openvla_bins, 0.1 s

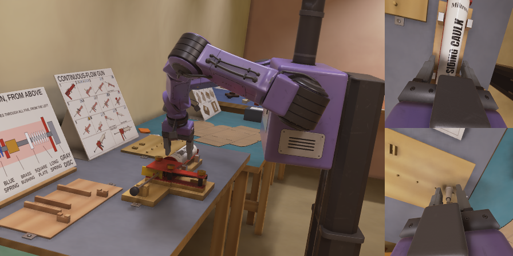R -105 13 2039, -33 93 14, -24 -23 94, 35. L -45 82 1636, 1 82 58, 95 17 -26, 65. Base. Camera 492, 12 -97 -21

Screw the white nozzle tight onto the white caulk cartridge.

128 130 128 128 128 128 96 128 130 128 129 127 128 177 128 128 128
